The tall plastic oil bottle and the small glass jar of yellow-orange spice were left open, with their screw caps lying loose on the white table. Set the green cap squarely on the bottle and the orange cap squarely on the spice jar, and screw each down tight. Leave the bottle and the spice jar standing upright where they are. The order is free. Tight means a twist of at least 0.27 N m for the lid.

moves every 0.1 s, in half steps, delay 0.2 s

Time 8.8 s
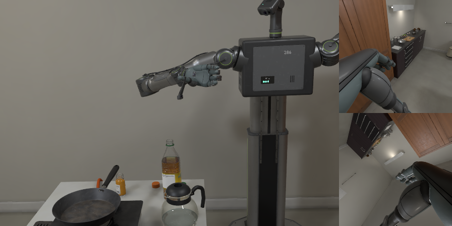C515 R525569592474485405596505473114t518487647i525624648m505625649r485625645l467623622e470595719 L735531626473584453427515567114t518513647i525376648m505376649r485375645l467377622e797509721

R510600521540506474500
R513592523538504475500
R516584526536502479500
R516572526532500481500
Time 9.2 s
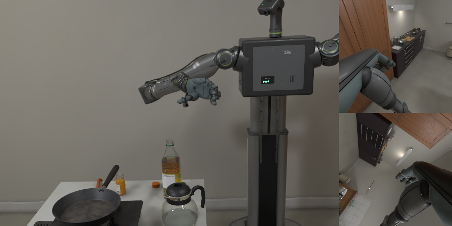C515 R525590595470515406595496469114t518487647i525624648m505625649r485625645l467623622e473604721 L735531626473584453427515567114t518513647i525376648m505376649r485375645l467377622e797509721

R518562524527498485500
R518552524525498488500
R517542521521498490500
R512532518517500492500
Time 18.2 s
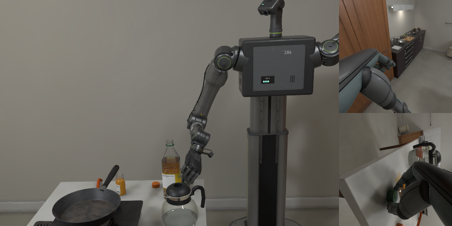C515 R508697643437577488519500402015t518534647i518582649m508552587r488548577l475547570e534658759 L735531626473584453427514567114t518513647i525376648m505376649r485375645l467377622e797509721

Ri503468488m500500496l501501497
Rm500500496r500500497
Rt504530489m500500496r500501497l500500497
hold
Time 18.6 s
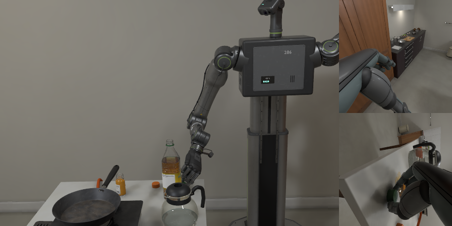C515 R508697643437577488519500402014t518535647i517581648m508552582r488548573l475548566e534658759 L735531626473584453427514567114t518513647i525376648m505376649r485375645l467377622e797509721

Rt504531489m500500496r500501497l500500497
R501496503
R506480502500498500500m500501497r500501497l500501498
R513458499500496500500
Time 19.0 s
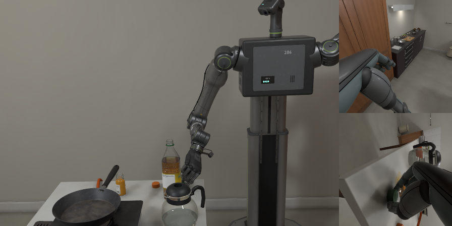C515 R508697643437577488519500402014t519534647i517581648m508552577r488549570l475548563e534658759 L735531626473584453427514567114t518513647i525376648m505376649r485375645l467377622e797509721

R523436491500488500500
R534420482500480500500t503531489m500501499r499502499l500501499
R545406473500468500500
R552398463500460500500
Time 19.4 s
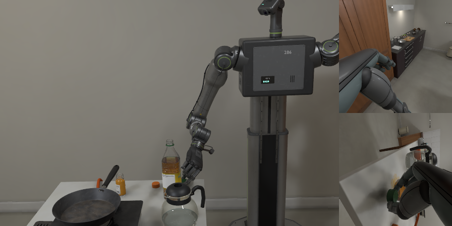C515 R511689642438577485524500403015t519534647i517581648m508553575r489549567l474549561e531658757 L735531626473584453427515567114t518513647i525376648m505376649r485375645l467377622e797509721

R552392455500456500500
R550392451500454500500
R545388448501456498500
R537386445501458498500
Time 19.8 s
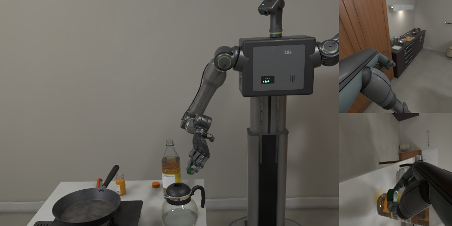C515 R520672634442576470546500411015t519534647i517581648m508554574r488551567l474550560e519654748 L735531626473584453427515567114t518513647i525376648m505376649r485375645l467377622e797509721

R527382446501464498500
R515380450501470498500
R500376454499476497500
R485374458499484497500
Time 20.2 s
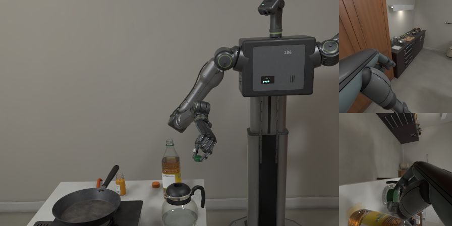C515 R527652624451576458566501425015t519534647i517581648m508554574r488551567l474550560e500643731 L735531626473584453427515567114t518513647i525376648m505376649r485375645l467377622e797509721

R464378468500494500500
R446386476500502500500
R427404487500510500500t502531489
R413422497498516499500
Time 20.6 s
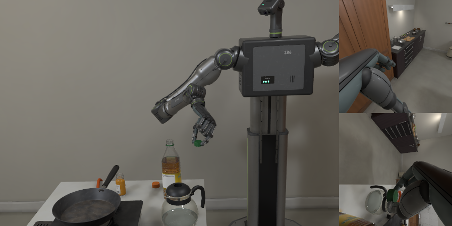C515 R524630616455577454572501431015t519534647i517581648m508554574r488551567l474550560e480617718 L735531626473584453427515567114t518513647i525376648m505376649r485375645l467377622e797509721

R406448507498520499500
R405474516498520499500
R416500518500516500500
R430520518499512502500
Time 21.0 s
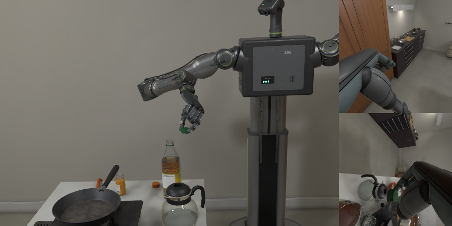C515 R509618616451577458565500424015t518534647i517581648m508554574r488551567l474550560e467587725 L735531626473584453427515567114t518513647i525376648m505376649r485375645l467377622e797509721

R452530514499508502500
R472534510
R487524505
R495514504500502500500
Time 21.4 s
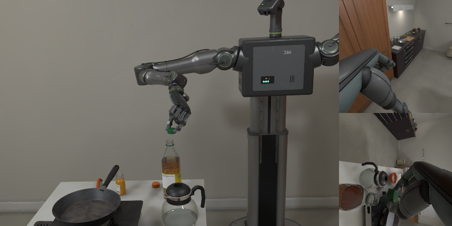C515 R497621618448577462560500420015t518534647i517581648m508554574r488551567l474550560e465578732 L735531626473584453427515567114t518513647i525376648m505376649r485375645l467377622e797509721

hold
hold
hold
hold
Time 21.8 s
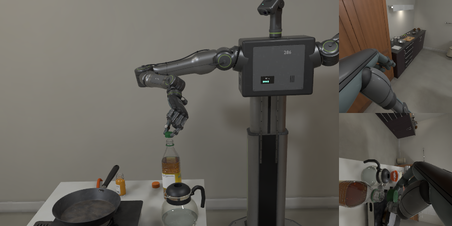C515 R495624619448577462559500419015t518534647i517581648m508554574r488551567l474550560e466581733 L735531626473584453427515567114t518513647i525376648m505376649r485375645l467377622e797509721

hold
R502496504
R504496505
hold
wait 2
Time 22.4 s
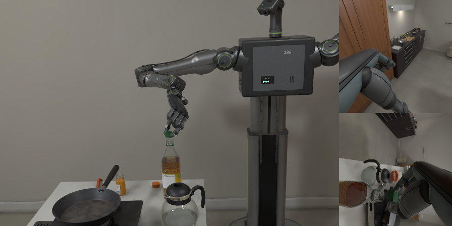C515 R496624619448577462559500419015t518534647i517581648m508554574r488551567l474550560e466580733 L735531626473584453427515567114t518513647i525376648m505376649r485375645l467377622e797509721

R501502506
R500504510
R500506514
R500506514
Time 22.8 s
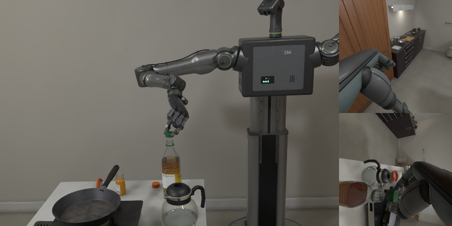C515 R496625619448577462559500419015t518534647i517581648m508554574r488551567l474550560e466580733 L735531626473584453427515567114t518513647i525376648m505376649r485375645l467377622e797509721

R500504510
hold
hold
hold
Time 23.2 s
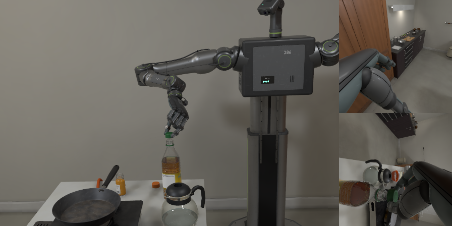C515 R496626621448577462559500419015t518534647i517581648m508554574r488551567l474550560e466579735 L735531626473584453427515567114t518513647i525376648m505376649r485375645l467377622e797509721

R501502503
R499506504
R499510504
R499512504
R501512503
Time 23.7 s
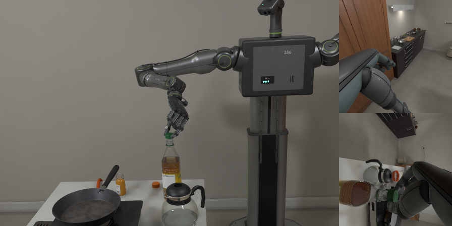C515 R496627621448577462559500419015t518534647i517581648m508554574r488551567l474550560e466580735 L735531626473584453427515567114t518513647i525376648m505376649r485375645l467377622e797509721

R501510503
R502508501
R501506503
hold
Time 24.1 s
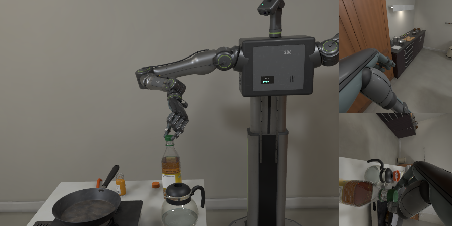C515 R495629621448577462559500419015t518534647i517581648m508554574r488551567l474550560e467584736 L735531626473584453427515567114t518513647i525376648m505376649r485375645l467377622e797509721

R498502503
R500500500
R503502499
hold
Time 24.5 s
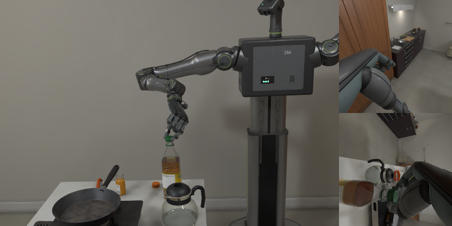C515 R495630621448577462559500419015t518534647i517581648m508554574r488551567l474550560e467585736 L735531626473584453427515567114t518513647i525376648m505376649r485375645l467377622e797509721

R505502503
R503500507
R500502507
R499504504
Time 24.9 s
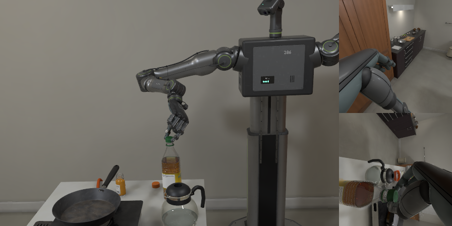C515 R496631621448577462559500419015t518534647i517581648m508554574r488551567l474550560e467587736 L735531626473584453427515567114t518513647i525376648m505376649r485375645l467377622e797509721

R499508502
R500510500
R500510500
R499506502
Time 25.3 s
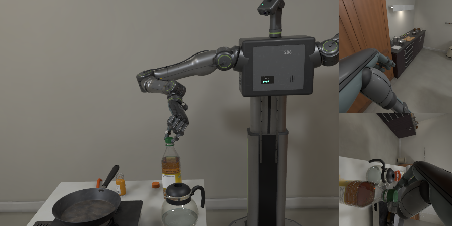C515 R496632621448577462559500419015t518534647i517581648m508554574r488551567l474550560e468589736 L735531626473584453427515567114t518513647i525376648m505376649r485375645l467377622e797509721

hold
hold
hold
R500506500500514500500
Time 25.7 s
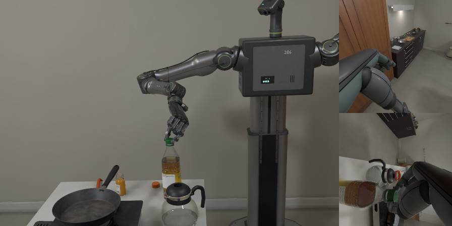C515 R496632621448577462559500419015t517534647i517581648m508554574r488551567l474550560e468590736 L735531627473584453427515567114t518513647i525376648m505376649r485375645l467377622e797509721

R501506498500528500500
R502506497500540500500
R501506496502544501500
R501506496502544501500
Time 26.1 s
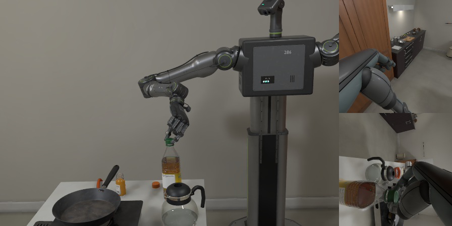C515 R496633621444576469548499412015t516534647i517581648m508554574r488551567l474550560e471600733 L735531627473584453427515567114t518513647i525376648m505376649r485375645l467377622e797509721

R501504498503544499500
R500502500503544499500
R499502497502542501500
R500502500502530501500
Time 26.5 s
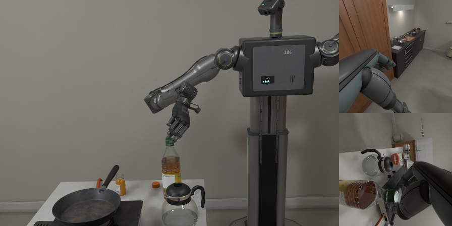C515 R496633620438577484524499403015t516534647i517581648m508554574r488551567l474550560e480619721 L735531626473584453427515567114t518513647i525376648m505376649r485375645l467377622e797509721

hold
hold
hold
hold
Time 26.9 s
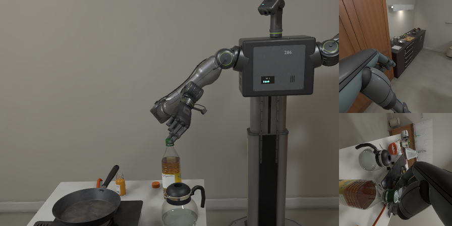C515 R496633620436577493511499401015t516534647i517581648m508554574r488551567l474550560e486626715 L735531626473584453427514567114t518513647i525376648m505376649r485375645l467377622e797509721

Rt503524492i504476493
Rt501508498i501492498
Rt500499500i500501500
hold
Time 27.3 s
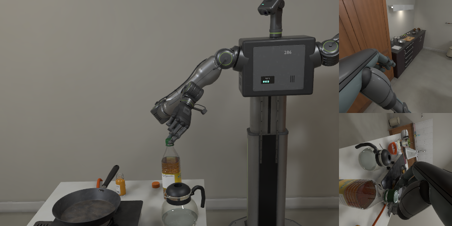C515 R496633620436576493511500401016t516534647i517581648m508554574r488551567l474550560e487627714 L735531626473584453427515567114t518513647i525376648m505376649r485375645l467377622e797509721

R498502503t500499500
Ri501500500
Rt500497500i500502500
Rt501491500i500507500m500499504r500499502l501498502
Rt501490500i500509500m500498508r501496504l500499504
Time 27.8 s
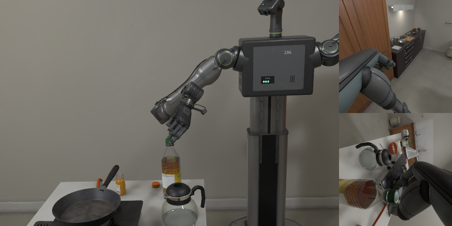C515 R496633620436577493511500401020t516531648i518584648m508554574r488551567l474550560e487627714 L735531626473584453427515567114t518513647i525376648m505376649r485375645l467377622e797509721

Rt501494500i500506500m500498510r500498507l501498507
Rt501498500i500501501m500499508r500499504
Ri500498501m500500506r500500503l500500504
R502494501i501497500r500500502l500500502
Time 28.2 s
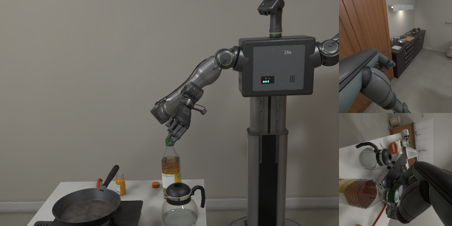C515 R496633621436577493511500401031t517523648i517592649m508551584r488548573l474547567e487627714 L735531626473584453427515567114t518513647i525376648m505376649r485375645l467377622e797509721

R505476503i500498500r500500502l500500502
R509456504m500500501r500500502
R515444503r500500502l501500502
R518446502r500500503
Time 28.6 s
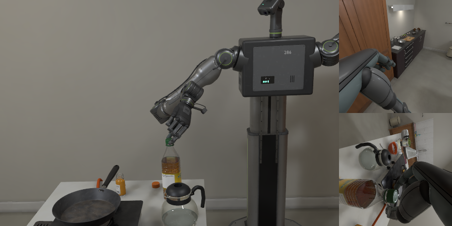C515 R497630621436577493511500401030t518523648i518589649m508551588r488548575l474547569e485624713 L735531626473584453427515567114t518513647i525376648m505376649r485375645l467377622e797509721

R514462505l501499501
Rr500500502
hold
R501498503
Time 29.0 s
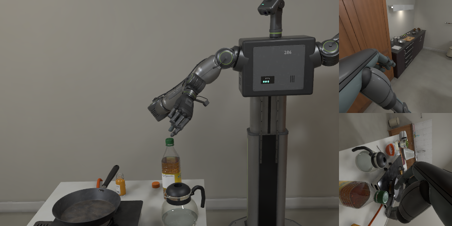C515 R499623621436577493511500401030t518522648i518589649m508551588r488548578l475547571e483620708 L735531626473584453427515567114t518513647i525376648m505376649r485375645l467377622e797509721

hold
hold
Rt500496501i501505501m499500505
Rt500486502i501512502m498506526
